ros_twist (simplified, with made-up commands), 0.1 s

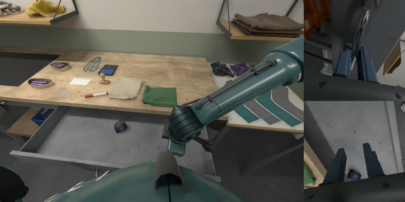R 327 -49 754, 26 1 -97, -96 14 -26, 30. L 219 209 552, 92 -30 -25, 24 -6 97, 12. Base. Head 6 46. Camera 109 8 1186, 69 7 -72, 10 -100 0

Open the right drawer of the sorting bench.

right_twist: {linear: {x: 0.000, y: 0.000, z: 0.000}, angular: {x: 0.00, y: 0.00, z: 0.00}}
right_gripper: {position: 0.030}
left_twist: {linear: {x: 0.000, y: 0.000, z: 0.000}, angular: {x: 0.00, y: 0.00, z: 0.00}}
left_gripper: {position: 0.036}
cmd_vel: {linear: {x: 0.000, y: 0.000}, angular: {z: 0.00}}
head: {pan: 0.00, tilt: 0.00}
